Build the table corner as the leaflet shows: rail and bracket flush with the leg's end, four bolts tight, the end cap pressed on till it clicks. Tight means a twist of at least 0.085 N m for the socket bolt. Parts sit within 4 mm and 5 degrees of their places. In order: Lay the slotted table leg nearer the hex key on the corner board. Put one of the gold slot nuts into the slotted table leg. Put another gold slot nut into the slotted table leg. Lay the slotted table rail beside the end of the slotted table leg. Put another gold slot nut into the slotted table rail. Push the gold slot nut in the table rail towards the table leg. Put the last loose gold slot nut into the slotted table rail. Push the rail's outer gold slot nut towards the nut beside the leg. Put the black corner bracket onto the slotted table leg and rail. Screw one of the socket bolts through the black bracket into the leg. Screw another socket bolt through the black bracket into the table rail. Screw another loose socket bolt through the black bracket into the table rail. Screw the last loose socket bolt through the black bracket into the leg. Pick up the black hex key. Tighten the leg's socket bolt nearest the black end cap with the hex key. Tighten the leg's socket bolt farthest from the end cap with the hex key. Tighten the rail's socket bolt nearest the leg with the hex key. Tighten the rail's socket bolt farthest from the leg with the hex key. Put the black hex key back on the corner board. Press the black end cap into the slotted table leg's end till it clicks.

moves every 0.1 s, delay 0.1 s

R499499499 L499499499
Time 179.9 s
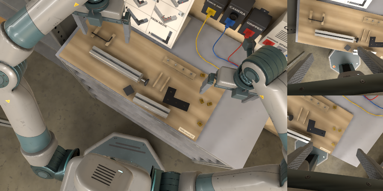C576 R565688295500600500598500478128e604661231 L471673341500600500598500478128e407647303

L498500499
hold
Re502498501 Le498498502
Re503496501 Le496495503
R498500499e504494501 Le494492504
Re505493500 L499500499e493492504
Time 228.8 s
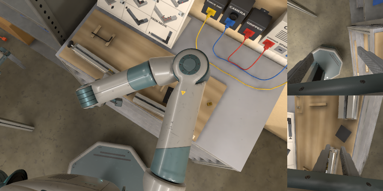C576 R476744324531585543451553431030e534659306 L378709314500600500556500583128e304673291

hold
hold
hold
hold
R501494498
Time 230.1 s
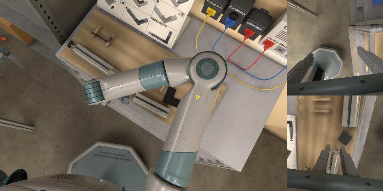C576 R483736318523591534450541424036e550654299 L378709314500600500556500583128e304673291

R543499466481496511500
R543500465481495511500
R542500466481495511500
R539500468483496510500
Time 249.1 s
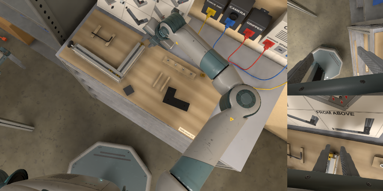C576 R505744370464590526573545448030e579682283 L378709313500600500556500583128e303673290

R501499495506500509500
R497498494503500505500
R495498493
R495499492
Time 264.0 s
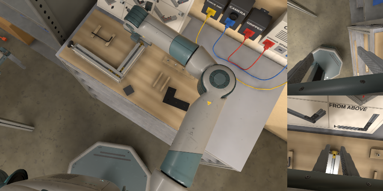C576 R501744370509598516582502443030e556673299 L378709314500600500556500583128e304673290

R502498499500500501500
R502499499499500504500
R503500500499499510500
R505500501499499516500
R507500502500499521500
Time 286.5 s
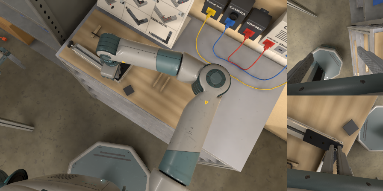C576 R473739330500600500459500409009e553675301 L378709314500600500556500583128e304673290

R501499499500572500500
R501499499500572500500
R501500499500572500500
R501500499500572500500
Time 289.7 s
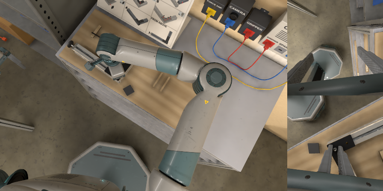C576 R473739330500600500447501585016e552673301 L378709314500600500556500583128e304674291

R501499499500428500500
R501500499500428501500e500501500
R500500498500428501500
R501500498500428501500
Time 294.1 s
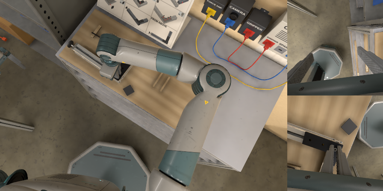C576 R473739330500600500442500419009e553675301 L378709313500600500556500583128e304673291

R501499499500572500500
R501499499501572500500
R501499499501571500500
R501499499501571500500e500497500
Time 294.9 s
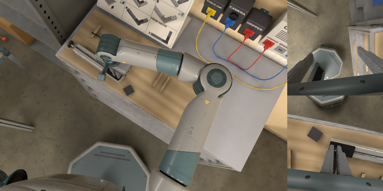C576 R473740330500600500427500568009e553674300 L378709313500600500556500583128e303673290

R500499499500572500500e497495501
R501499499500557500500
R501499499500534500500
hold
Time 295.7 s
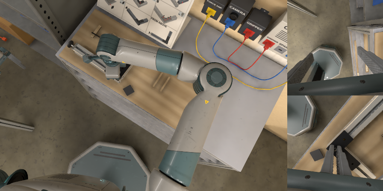C576 R473740330500600500501500600010e553672300 L378709314500600500556500583128e304673291

hold
hold
hold
R500499499500485500500
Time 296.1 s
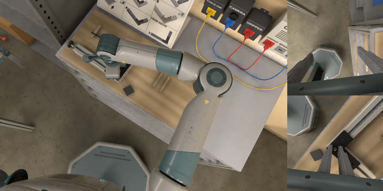C576 R473740330500600500501500600017e553672300 L378709314500600500556500583128e304673291

R500499499500463500500
R501499499500442500500
R501499499500432500500
R501499499500429500500
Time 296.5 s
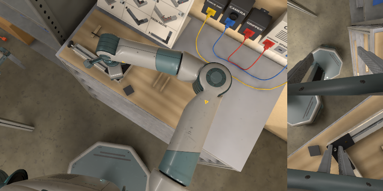C576 R473740330500600500458500591017e553673301 L378709314500600500556500583128e304673291

R500500498500428500500
R500500498500428500500
R501500498500428500500
R501499499500428501500e500502500
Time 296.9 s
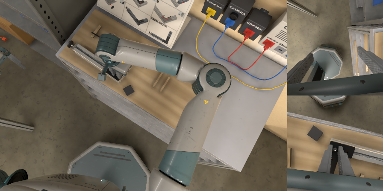C576 R473740330501600500404500529017e552674301 L378709313500600500556500583128e304673291

R501499499500428501500
R501499499500428501500
R501499499500428500500
R501499499500428500500
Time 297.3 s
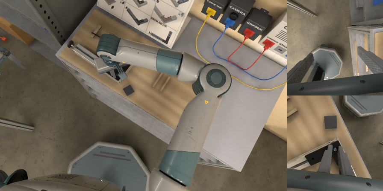C576 R473740330500600500415500447017e553675300 L378709313500600500556500583128e304673290

R500499499500428500500
R500499499500428500500
R501499499500428500500e500499500
R501499499500428500500
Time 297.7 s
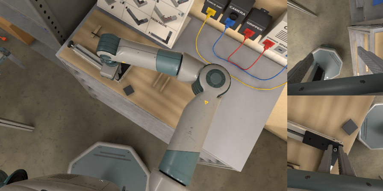C576 R473740330500600500484500401017e553676301 L378709313500600500556500583128e304673290

R501499499500428500500
R500499499500428501500
R501499499500429501500
R501499499500429500500
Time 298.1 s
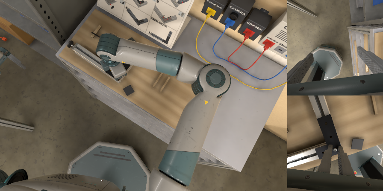C576 R473740330500600500564500423017e553676301 L378709313500600500556500583128e304673291

R501499499500428500500
R500499498500428500500
R501499499500428500500
R501500499500428500500e500499500
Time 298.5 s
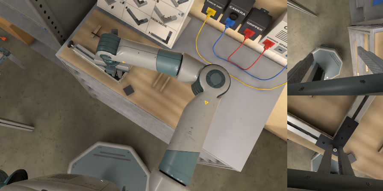C576 R473739330500600500600500497017e553677301 L378709314500600500556500583128e304673291

R501500499500428500500
R501499499500428500500
R501499498500437500484
R501499499501459500500
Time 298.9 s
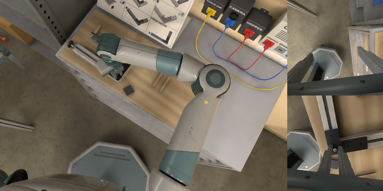C576 R473740330500600499568500573014e553676301 L378709313500600500556500583128e304673291

hold
hold
R501499499500508500500
R501499499500530500500
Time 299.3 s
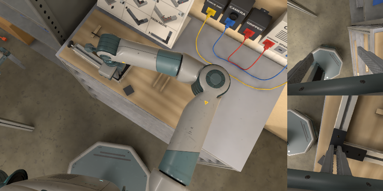C576 R473739330500600500548500588009e553676301 L378709313500600500556500583128e304673290

R501499499500552500500
R501499499500566500500
R501500499500570500500
R501500499500572500500e500499500
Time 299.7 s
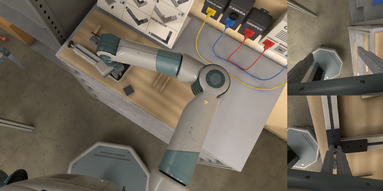C576 R473739330500600500583500556009e553677301 L378709313500600500556500583128e304673290

R500500499500572500500
R500499499500572500500
R500499499500572500500
R501499499500572500500
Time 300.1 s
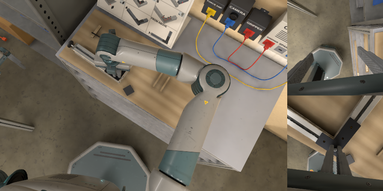C576 R473740330500600500593500464009e552676301 L378709313500600500556500583128e304673290

R501500499500572500500
R501500499501572500500e500499500
R501500499501572500500
R501499499501572500500
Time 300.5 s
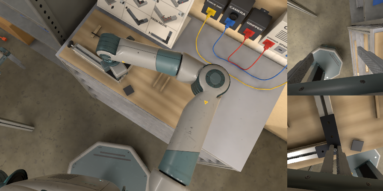C576 R473740330500600500535500406009e552676301 L378709313500600500556500583128e304673290

R501499499500572500500e500499500
R501500499500572500500
R501500499500572500500
R501500499501571500500
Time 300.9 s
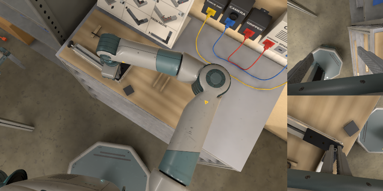C576 R473740330500600499452500412009e553675301 L378709313500600500556500583128e304673290

R501499499501571500500e500498500
R501499499501572500500
R501499499500572500500
R501500499500572500500e500497500
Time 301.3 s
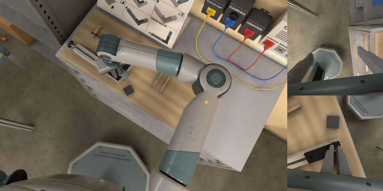C576 R473740330500600500403500477009e553675300 L378709314500600500556500583128e303673290

R501500499500572500500
R501500499500572500500
R501500499500572500500
R501500499500572500500
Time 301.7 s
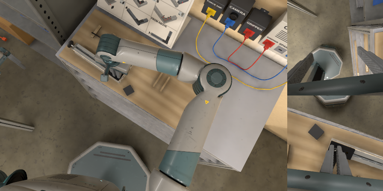C576 R473740330500600500419500558009e553674300 L378709313500600500556500583128e303673290

R501500499500572499500
R501500499500568499500e497496501
R501499499500548500500
R501499499500525500500
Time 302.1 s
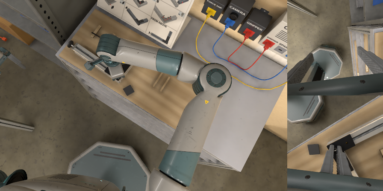C576 R473740330500600500488500599009e553673301 L378709313500600500556500583128e304674291

hold
R501499499500502500500
hold
hold
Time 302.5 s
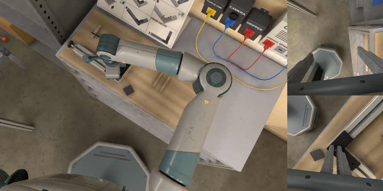C576 R473740330500600500501500600009e553672300 L378709314500600500556500583128e304674291

hold
R500500499500500500515
R500500499500500500507
hold
R501499499
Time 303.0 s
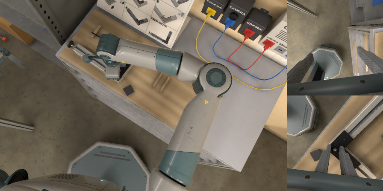C576 R473740330500600500501500600016e552673301 L378709314500600500556500583128e304674291

R501499499500487500500
R501499499500465500500
R501499499500444500500
R501499499500432500500
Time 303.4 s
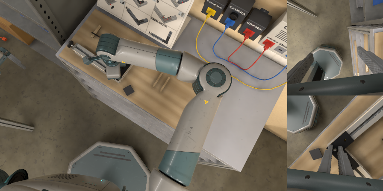C576 R473740330500600500479500598016e552673301 L378709313500600500556500583128e304674291

R501499499500429501500
R500499499500428501500
R501499499500428501500e500500500
R501499498501428500500
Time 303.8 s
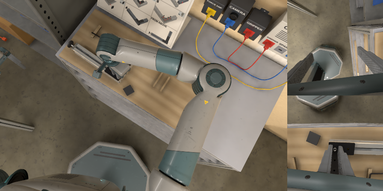C576 R473740330500600500413500550016e553674301 L378709313500600500556500583128e304674291

R501499498501428500500
R500499498500428500500
R500499499500428500500
R501499499500428500500
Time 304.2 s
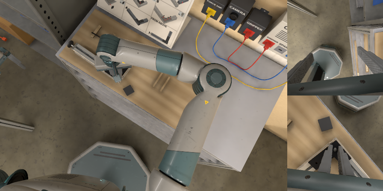C576 R473740330500600500405500468016e552674301 L378709313500600500556500583128e304673291

R501500499500428500500
R501499499500428500500
R500499499500428500500
R500499499500428501500
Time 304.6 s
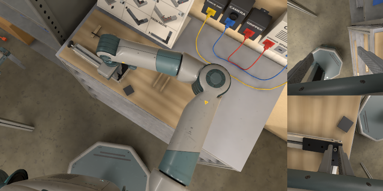C576 R473740330500600500462500408016e553676301 L378709313500600500556500583128e304673291

R501499499500428500500e500499500
R501499499500429500500
R501499499500429500500
R500499499500428500500
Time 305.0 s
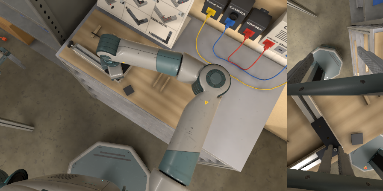C576 R473740330500600500544500410016e553675301 L378709314500600500556500583128e304673291

R501499499500428500500
R501499499500428500500
R501499498500428500500
R501499499500428500500
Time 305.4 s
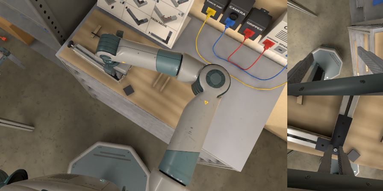C576 R473740330500600500597500474016e553676301 L378709314500600500556500583128e304673291

R501499499500428500500
R501500499500428500500e498500501
R501500499500428500500
R501499499500435500484
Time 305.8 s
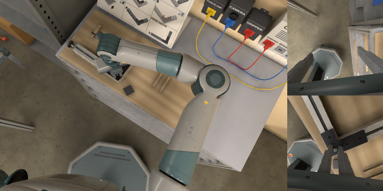C576 R473740330500600500583500555016e553677301 L378709314500600500556500583128e304673290

R501499499500456500500
hold
hold
R501499499501506500500
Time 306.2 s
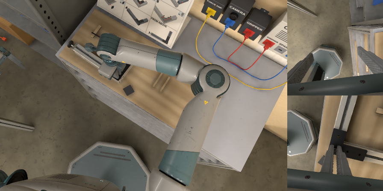C576 R473740330500600499547501588009e552677301 L378709313500600500556500583128e304673290

R501499499501528500500
R501499499501551500500
R501499499500566500500
R501499499500571500500e499499500
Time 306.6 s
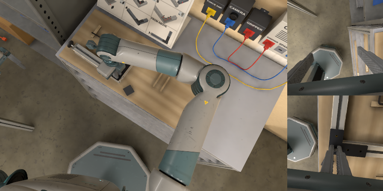C576 R473740330500600500576500565009e553677301 L378709313500600500556500583128e304673290

R500499499500571500500
R500499499500571500500
R500499498500572500500
R501500498500572501500
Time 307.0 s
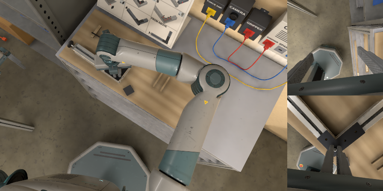C576 R473740330500600500599500487009e552676301 L378709314500600500556500583128e304673290

R501500498500572501500e501499499
R501500499500572500500
R501499499500572500500
R500499499500572500500
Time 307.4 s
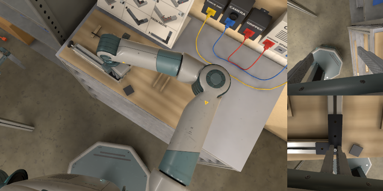C576 R473740330500600500556500417009e552676301 L378709313500600500556500583128e304674291

R500499499501572500500
R500499499500572500500
R501499499500572500500
R501499499500572500500
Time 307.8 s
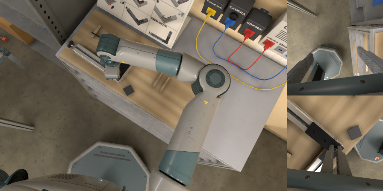C576 R473740330500600500474500403009e552676301 L378709314500600500556500583128e304674291

R501499499501572500500e500497500
R501499499501572500500
R501499499501572500500
R501500499500572500500
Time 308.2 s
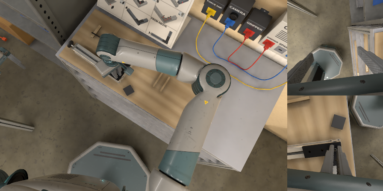C576 R473740330500600500410500456009e553675301 L378709313500600500556500583128e304673291

R501500499500571500500
R501500499500571500500
R501499499500572500500e500496500
R501499499500572500500
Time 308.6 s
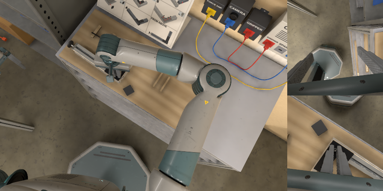C576 R473740330500600500404500527009e553675301 L378709313500600500556500583128e304673291

R501499499500572500500
R501500499500572500500
R501500499500569500500
R501499499500551500500
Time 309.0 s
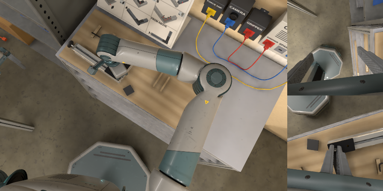C576 R473740330500600500467500594009e553674300 L378709313500600500556500583128e304673290

hold
hold
R500499499500502500500
hold
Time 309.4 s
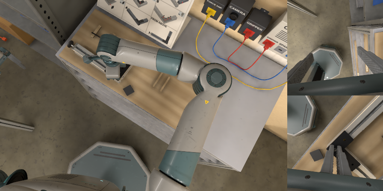C576 R473740330500600500501500600009e553673300 L378709314500600500556500583128e304673290

hold
R501499499500500500515
R501499499500500500507
hold
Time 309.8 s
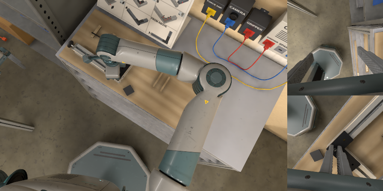C576 R473740330500600500501500600016e553673301 L378709314500600500556500583128e304673290

hold
R501499499500489500500
R501499499500467500500
R501499499500446500500
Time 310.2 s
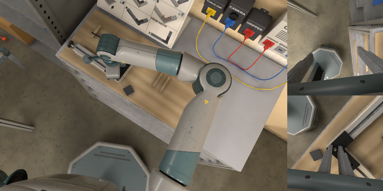C576 R473740330500600500488500599016e553674301 L378709313500600500556500583128e304673290

R500500499500433500500
R501500499500429500500e500500500
R501499499501428500500
R501499499501428500500
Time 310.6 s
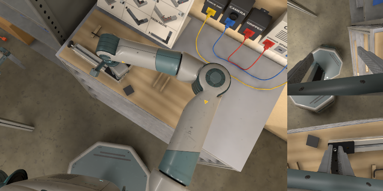C576 R473740330500600500420500560016e552674301 L378709314500600500556500583128e304673290

R500498498500428500500
R501499498500428500500
R501499499500428500500
R501500499500428501500
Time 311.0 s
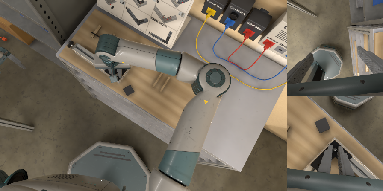C576 R473740330500600500402500480016e553675301 L378709314500600500556500583128e304673291

R501499499500428500500
R501499499500429500500
R500499499500429500500
R500499499500428500500e500499500
